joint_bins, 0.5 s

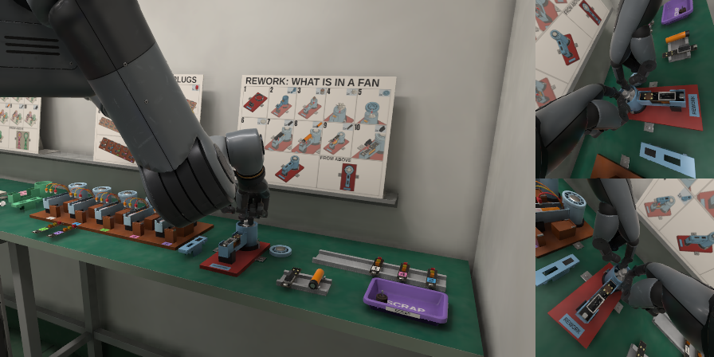R joints 21 19 -61 98 17 -63 21, 441 68 90, -9 -11 -99, 67 73 -14, 0, tips 35 77 94, 30 110 121, 6 40 65, -13 38 60. L joints 16 64 -69 122 7 -53 71, 406 174 91, -13 3 -99, -97 20 14, 0, tips 35 -77 94, 30 -110 121, 6 -40 65, -13 -38 59. Torso joints 803. Base. Camera 68 -716 418, 46 86 -23, 88 -47 2

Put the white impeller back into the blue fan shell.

127 126 126 120 126 134 128 0 128 128 128 128 128 128 128 128 128 128 128 128 126 123 127 120 124 132 128 0 128 128 128 128 127 127 128 128 128 128 128 128 128 128 128 128
